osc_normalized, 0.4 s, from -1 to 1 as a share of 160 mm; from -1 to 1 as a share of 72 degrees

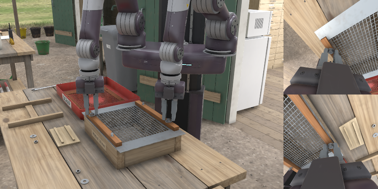R 399 -225 108, 1 0 -100, 41 -91 0, 21. L 369 52 107, 1 -1 -100, 8 -100 1, 21. Base. Camera 1300 238 532, -90 -27 -34, -29 96 0

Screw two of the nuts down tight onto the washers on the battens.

[0.000, -0.002, -0.013, -0.009, 0.000, 0.615, 0.55, 0.005, -0.003, -0.015, -0.006, 0.003, 0.628, 0.55, 0.000, 0.000, 0.000]
